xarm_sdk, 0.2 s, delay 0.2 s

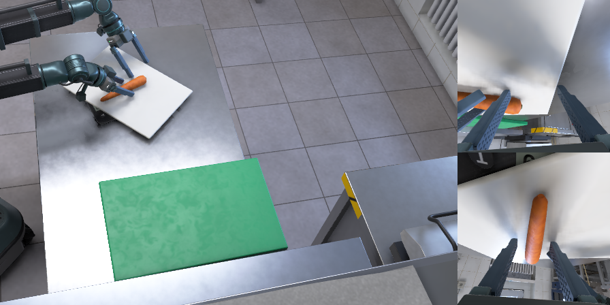R 517 561 44, 25 62 -74, -93 38 0, 54. L 494 663 38, 65 -3 -76, -2 100 -6, 79. Camera 1275 -403 1473, -20 54 -82, 85 51 13
right.set_servo_cartesian([517.5, 561.3, 43.9, 180.0, 42.3, -112.1])
right.set_gripper_position(576)
left.set_servo_cartesian([494.1, 663.4, 38.2, -175.7, 40.1, -176.3])
left.set_gripper_position(839)

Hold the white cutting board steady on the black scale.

right.set_servo_cartesian([517.5, 561.5, 47.7, 179.9, 43.8, -112.1])
left.set_servo_cartesian([493.1, 664.4, 40.8, -176.1, 41.1, -176.6])
left.set_gripper_position(818)
